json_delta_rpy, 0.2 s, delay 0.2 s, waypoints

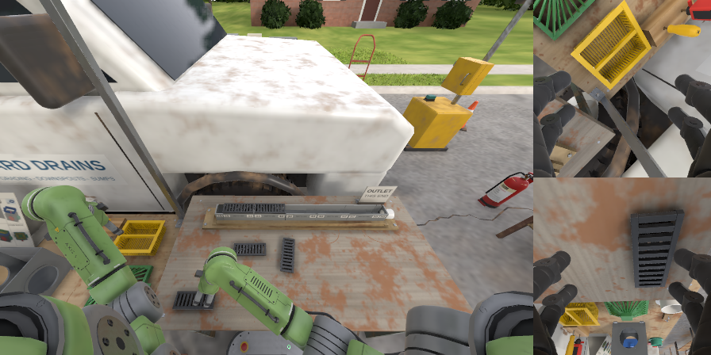R 298 224 914, 6 40 -91, -100 8 -3, 95, tips 19 -55 147, 18 56 147, -18 56 147, -18 -55 147. L 440 570 1093, 31 33 -89, 57 68 45, 96, tips 18 57 147, 18 -55 147, -18 -56 147, -18 57 147. Base. Head 0 45. Camera 113 2 1651, 71 0 -71, 0 -100 0

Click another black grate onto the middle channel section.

{"right": {"position": {"x": -40.0, "y": 34.0, "z": -5.6}, "rotation": {"roll": 1.5, "pitch": 1.3, "yaw": 4.7}, "grip": 0.76, "thumb": {"thumb_x": 0.0, "thumb_y": -0.7, "thumb_z": 0.1}, "index": {"index_x": 0.0, "index_y": 0.3, "index_z": 0.0}, "middle": {"middle_x": 0.0, "middle_y": 0.3, "middle_z": 0.0}, "ring": {"ring_x": 0.0, "ring_y": -0.3, "ring_z": 0.0}}, "left": {"position": {"x": 0.6, "y": 0.3, "z": -0.4}, "thumb": {"thumb_x": 0.0, "thumb_y": -0.1, "thumb_z": 0.0}, "index": {"index_x": 0.0, "index_y": -0.3, "index_z": 0.1}, "middle": {"middle_x": 0.0, "middle_y": -0.7, "middle_z": -0.2}, "ring": {"ring_x": 0.0, "ring_y": -0.1, "ring_z": 0.1}}, "base": {"forward": 0.0, "left": -0.6, "turn_left": 0.0}, "head": {"pan": 1.0, "tilt": -0.2}}
